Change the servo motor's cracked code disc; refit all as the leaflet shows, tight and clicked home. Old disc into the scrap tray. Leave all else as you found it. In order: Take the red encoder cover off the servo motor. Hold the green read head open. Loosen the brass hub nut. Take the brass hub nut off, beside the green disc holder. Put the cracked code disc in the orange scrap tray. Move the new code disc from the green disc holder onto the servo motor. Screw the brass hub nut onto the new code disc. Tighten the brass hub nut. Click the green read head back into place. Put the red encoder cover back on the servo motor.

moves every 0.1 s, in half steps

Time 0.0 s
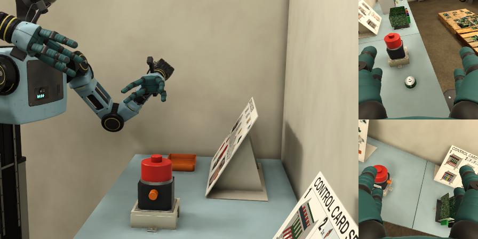C511 R433516516590543497512469406112t519434631i519566631m481566631r481434631e349560513 L465552635476529408405509528112t519566631i519434631m481434631r481566631e428586714

R499498503 L499500503
B501497501
B503489504
R497500499 L497498499 B507477509
B510466513
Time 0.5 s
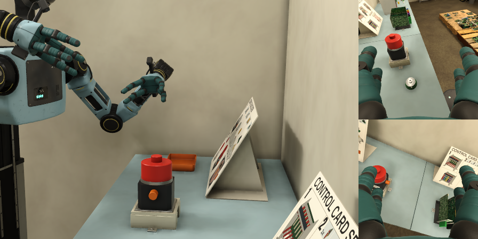C511 R435515514590543498513469406112t519434631i519566631m481566631r481434631e350560508 L465552634477529407404509527112t519566631i519434631m481434631r481566631e427586710

B513456517
B516448520
B518442523
B519439524
B520438524
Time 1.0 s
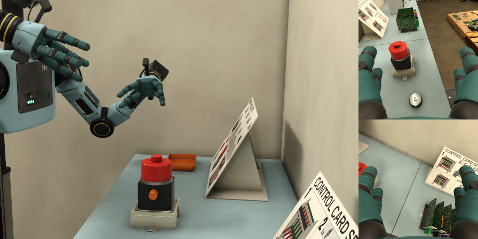C511 R443516490590543505520469407112t519434631i519566631m481566631r481434631e359560480 L465552612483529406402509520112t519566631i519434631m481434631r481566631e422586687

B520439524
B518442523
B516447521
B514454518
B511463515
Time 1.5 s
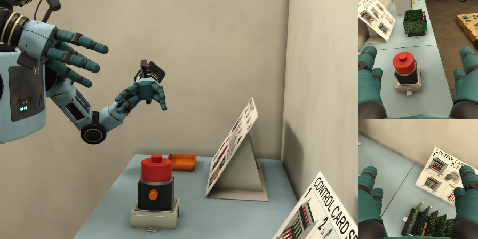C511 R455516466589543512527469409112t519434631i519566631m481566631r481434631e372560450 L467552589491530405401509512112t519566631i519434631m481434631r481566631e418586662

B508473510
B504485506
L497500508
hold
hold
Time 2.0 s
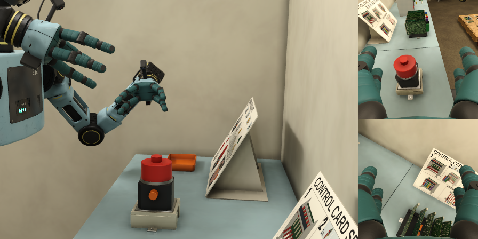C511 R458516462589543514529469410112t519434631i519566631m481566631r481434631e375559443 L467552585493529405401509510112t519566631i519434631m481434631r481566631e417586655

hold
hold
hold
hold
hold
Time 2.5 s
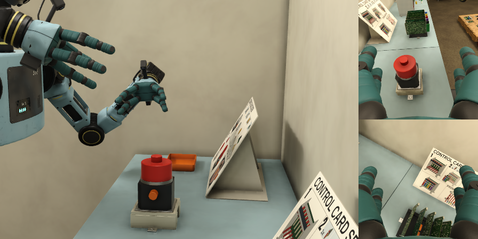C511 R458516461589543514529469409112t519434631i519566631m481566631r481434631e375560443 L468552584493529405401509510112t519566631i519434631m481434631r481566631e417586655

hold
hold
hold
hold
R500500504503500501500
R503504512508500503500
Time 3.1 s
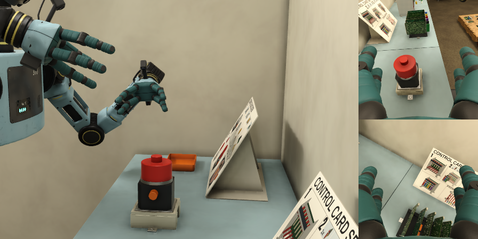C511 R458516461589543514529469409112t519434631i519566631m481566631r481434631e375560443 L468552585493529405401509510112t519566631i519434631m481434631r481566631e417586655

R512508523514502507500e513496499
R520516539524504512500e522494500
R530524553533506517500e530492499
R534534568542510524500e534488499
R537540580547514531500e542482498
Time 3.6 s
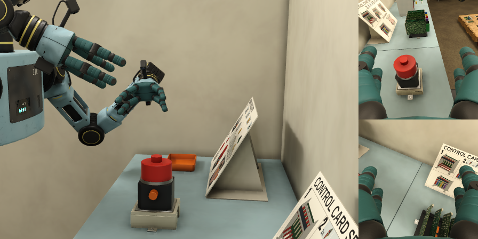C511 R462520469585549519528488405112t519434631i519566631m481566631r481434631e379558443 L468552585493529405401509510112t519566631i519434631m481434631r481566631e417586655

R537548591552518537500e547478498
R536558598554524543500e549474499
R533566601556532548500e547470498
R526574602556540553500e548464500
R518582596552548554500e543460500
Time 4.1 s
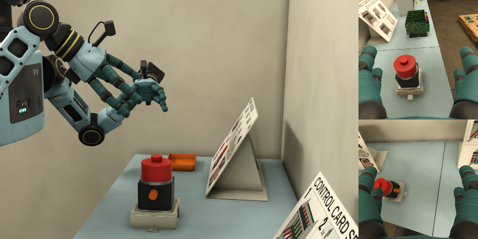C511 R470532488572564525507529405112t519434631i519566631m481566631r481434631e389553442 L468552585493529405401509510112t519566631i519434631m481434631r481566631e417586655

R509590587547554557500e545458503
R500594574540562555500e540456503
R493598557535568553500e534454503
R488598539529574549500e527454502
R483594522523576545500e520452501
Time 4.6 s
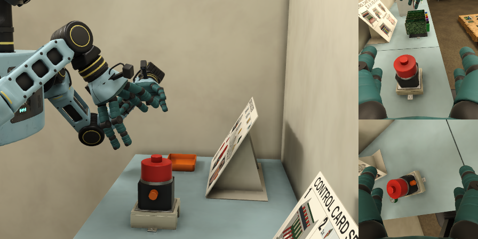C511 R470551502554582518454547425112t519434631i519566631m481566631r481434631e396544443 L468552585493529405401509510112t519566631i519434631m481434631r481566631e417586655

R480588508518578540500e514460498
R477580496514574533500e511462500
R477574490509570527500e509466501
R477562486506562521500e504470498
R480550482502552516500e504476500
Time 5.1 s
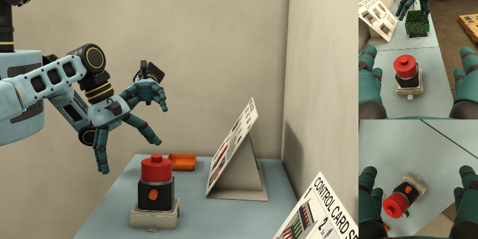C511 R467567502541591504417539459112t519434631i519566631m481566631r481434631e398536442 L468552585493529405401509510112t519566631i519434631m481434631r481566631e417586655

R482538483503542512500e503482501
R487526488501530508500e503490501
R491514493e503490501
Re500496500
hold
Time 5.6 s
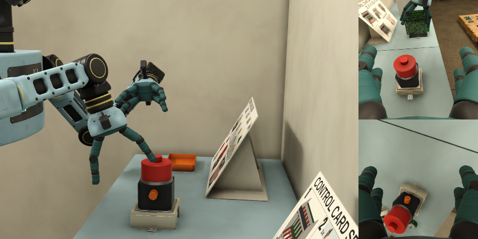C511 R464574499534594496408533481112t519434631i519566631m481566631r481434631e398534442 L468552585493529405401509510112t519566631i519434631m481434631r481566631e417586655

hold
hold
hold
hold
R496498502
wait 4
L497498493501500502500
L497496477506502509500
L494492455511504517500
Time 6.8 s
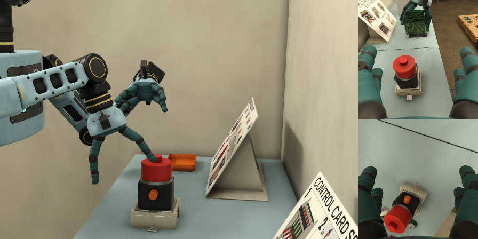C511 R464573499534594496407533481112t519434631i519566631m481566631r481434631e398534442 L467552583492530405401507511112t519566631i519434631m481434631r481566631e418586655

L494490431519504525500
L488488408529504534500
L484492392539500538500
L478498382553494539500e601426461
L476510382563482537500e603406462
